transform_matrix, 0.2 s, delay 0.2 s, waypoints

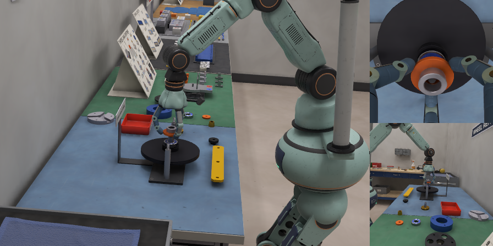R 474 189 985, 1 1 -100, 49 87 1, 51, tips 0 -32 146, 30 17 146, -29 16 146. Base. Camera 353 1841 1648, 4 -93 -36, -100 -7 6
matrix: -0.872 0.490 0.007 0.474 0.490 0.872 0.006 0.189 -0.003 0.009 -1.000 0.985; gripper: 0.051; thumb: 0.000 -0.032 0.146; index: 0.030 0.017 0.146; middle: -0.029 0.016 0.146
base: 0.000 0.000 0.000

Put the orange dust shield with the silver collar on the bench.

matrix: -0.871 0.492 0.010 0.474 0.492 0.871 0.007 0.189 -0.006 0.011 -1.000 1.000; gripper: 0.036; thumb: 0.000 -0.023 0.143; index: 0.017 0.010 0.142; middle: -0.016 0.009 0.141
